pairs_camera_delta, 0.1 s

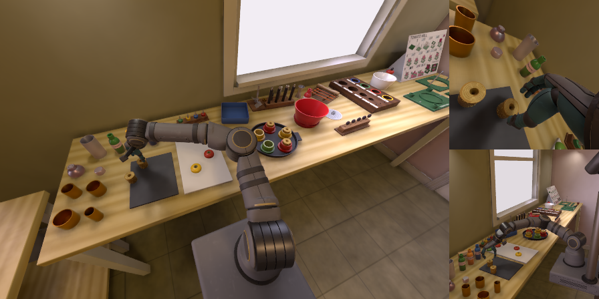R -355 28 685, 0 66 75, -80 -45 39, 49, tips 13 8 105, 20 70 105, 5 70 105. Base. Camera 614, 0 -65 -76

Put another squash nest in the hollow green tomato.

position x=+0 y=+0 z=+0 rotation rx=+0.0 ry=-0.5 rz=-0.6 grip=+1 thumb thumb_x=+0 thumb_y=+0 thumb_z=-1 index index_x=+0 index_y=+0 index_z=+0 middle middle_x=+0 middle_y=+0 middle_z=+0 | base forward=+0 left=+0 turn_left=+0.0
